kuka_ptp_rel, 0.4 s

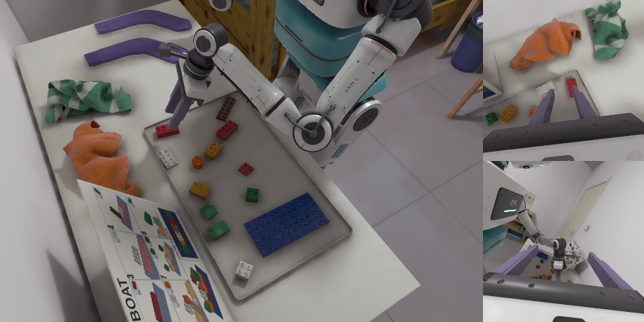R joints 21 26 34 125 -63 98 -47, 347 -194 396, 21 97 -7, 91 -17 38, 128. L joints 48 13 -54 104 -150 97 47, 520 12 102, 45 -15 -88, -26 -97 4, 46. Torso joints 337. Base. Camera 668 667 814, -28 -50 -82, -88 48 0

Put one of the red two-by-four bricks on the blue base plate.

R: PTP_REL {A1 0.06, A2 0.04, A3 -0.02, A4 0.02, A5 0.01, A6 -0.03, A7 0.08}
L: PTP_REL {A1 7.47, A2 -5.92, A3 -11.46, A4 -14.60, A5 3.96, A6 -4.77, A7 8.61}
